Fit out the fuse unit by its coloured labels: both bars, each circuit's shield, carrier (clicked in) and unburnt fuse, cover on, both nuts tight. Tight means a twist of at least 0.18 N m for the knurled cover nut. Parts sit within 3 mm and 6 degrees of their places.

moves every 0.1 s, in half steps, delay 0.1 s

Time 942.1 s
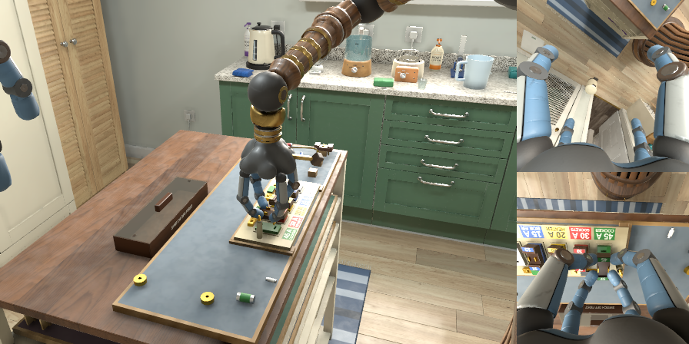C528 R506644476500600500411500454031t500474678i528503678m502525677r475498676e570539552 L429539339500600500548500588195t500610679i610500679m500390679r390500679e482478427

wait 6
R504500500
hold
R503498499
hold
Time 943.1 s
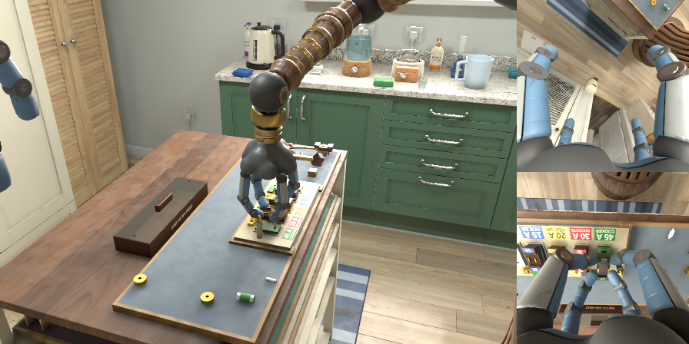C528 R506644476500600500411500454031t500474678i528503678m502525677r474498676e570539552 L429539339500600500548500588195t500610679i610500679m500390679r390500679e482478427

hold
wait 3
R504502498502500505500
R506504494502500508500
R507508495
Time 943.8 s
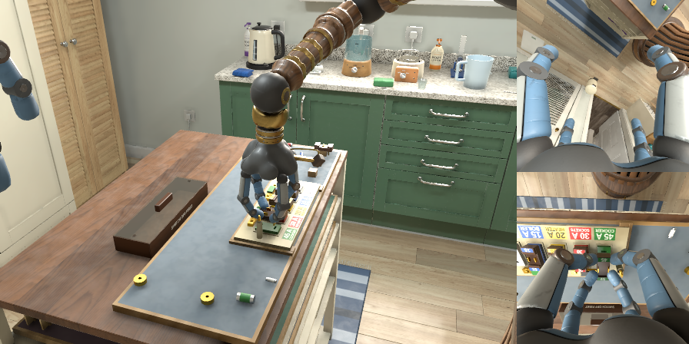C528 R506644476498600500411498454031t500474678i528503678m502525677r474498676e570539552 L429539339500600500548500588195t500610679i610500679m500390679r390500679e482478427

R504510498501500503500
R501508498
R501506498
hold
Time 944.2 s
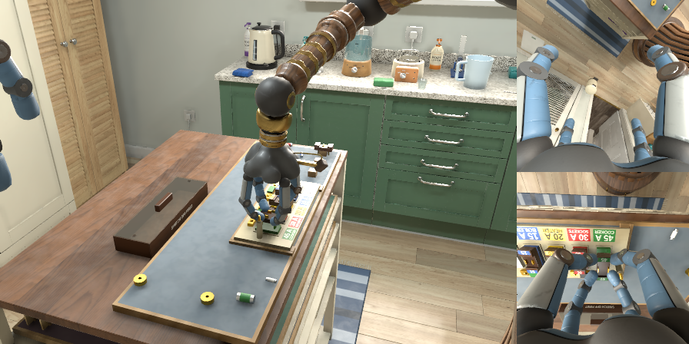C528 R507646476496600501411497454031t500474678i528503678m501525677r474498676e571541552 L429539339500600500548500588195t500610679i610500679m500390679r390500679e482478427

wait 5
R503500499
R503496499
R502494497
R502492497
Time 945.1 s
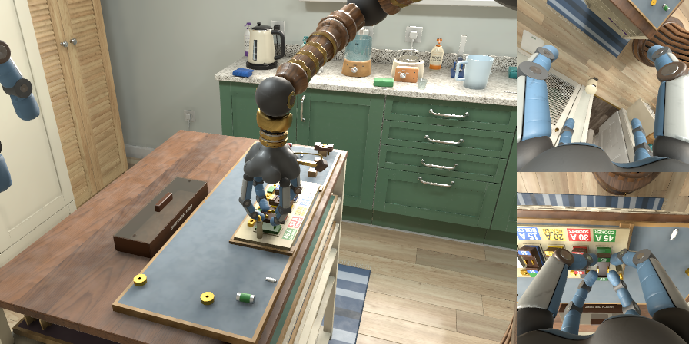C528 R507646476496600501411497454031t500474678i528503678m501525677r474498676e572541552 L429539339500600500548500588195t500610679i610500679m500390679r390500679e482478427

hold
hold
hold
hold
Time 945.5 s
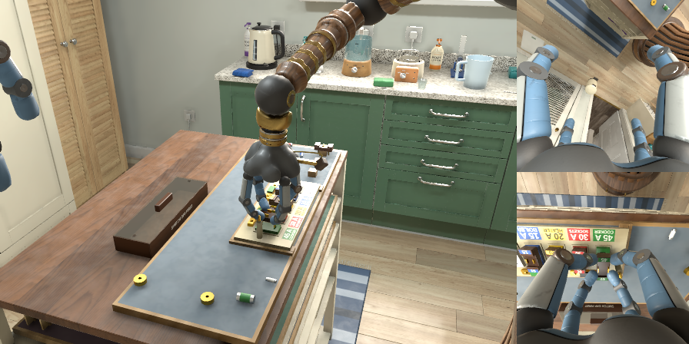C528 R507645476496600501411497454031t500474678i528503678m501525677r474498676e571541552 L429539339500600500548500588195t500610679i610500679m500390679r390500679e482478427

hold
R502500501497498501500
R502500501495496504500
R503506499
R504510498
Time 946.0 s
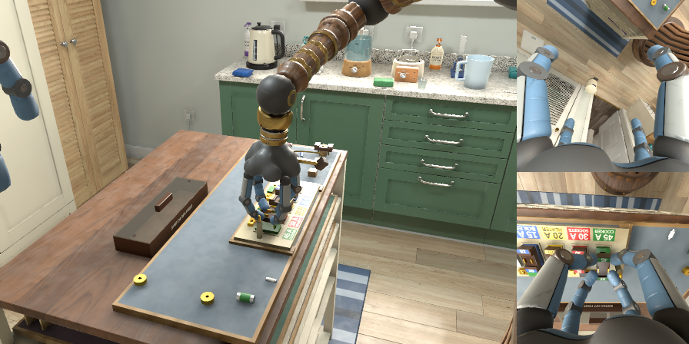C528 R507645476494600499412494452031t500474678i528503678m501525677r474498676e573541553 L429539339500600500548500588195t500610679i610500679m500390679r390500679e482478427

R503508499
hold
hold
hold
hold
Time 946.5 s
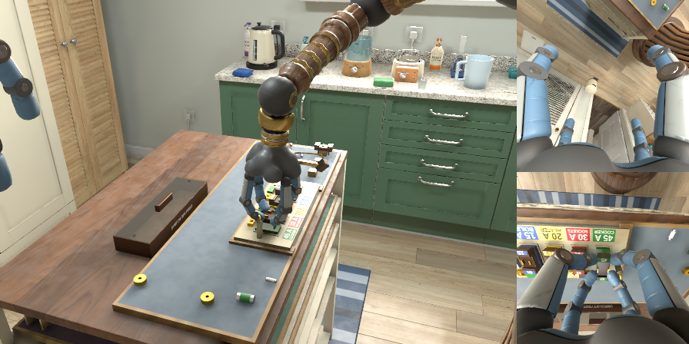C528 R507646476494600498412494452031t500474678i528503677m501525677r474498676e574541553 L429539339500600500548500588195t500610679i610500679m500390679r390500679e482478427

hold
R503500499
R503494499
R503492499
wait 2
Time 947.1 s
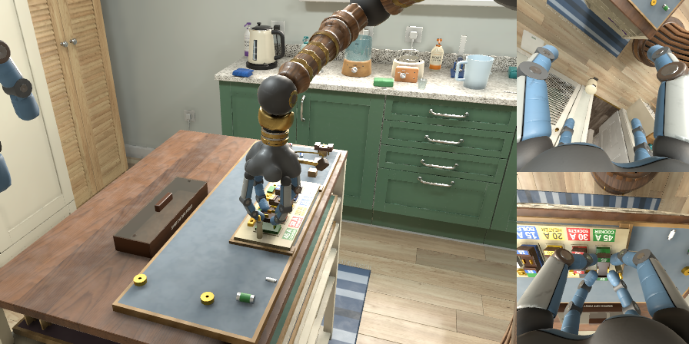C528 R507645476494600499412494452031t500474678i528503677m501525677r474498676e574541553 L429539339500600500548500588195t500610679i610500679m500390679r390500679e482478427

hold
R501498498
R501498498t501509496r505508498
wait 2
R503498499500498500500
R500500500
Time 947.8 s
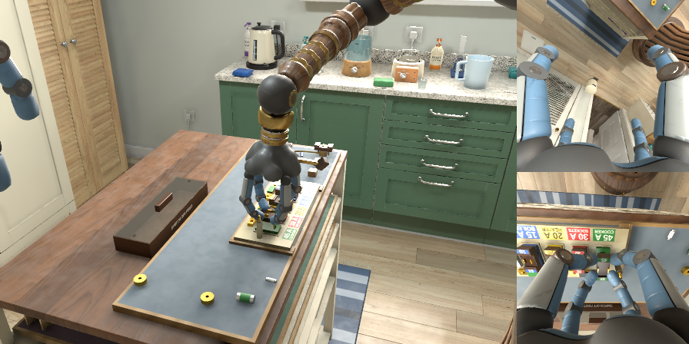C528 R507645476494600499412494452031t500475678i528503677m501525677r474498677e573541553 L429539339500600500548500588195t500610679i610500679m500390679r390500679e482478427

R500506500500498500500
R503510499
R503508499
hold
